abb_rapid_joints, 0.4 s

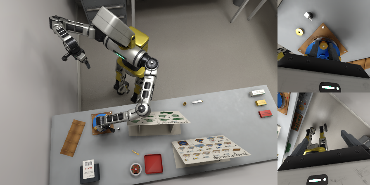R joints 115 58 -81 130 120 -104 76, 290 -200 330, 0 0 -100, 0 -100 0, 110. L joints 83 29 -101 74 88 -74 125, 523 164 63, -1 0 -100, 98 -20 -1, 31. Torso joints 453. Base. Camera 556 471 1329, -30 -20 -93, -59 80 2
T_ROB_R: MoveAbsJ [114.7,58.4,-81.4,129.8,119.6,-103.6,76.3], vmax, fine, tool0;
T_ROB_R: g_MoveTo 110.0;
T_ROB_L: MoveAbsJ [83.2,28.9,-101.5,74.1,88.3,-74.5,124.7], vmax, fine, tool0;
T_ROB_L: g_MoveTo 31.2;
Set_torso [452.9];
Set_base [0.0,0.0,0.0];

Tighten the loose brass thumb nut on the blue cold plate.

T_ROB_L: g_MoveTo 16.2;
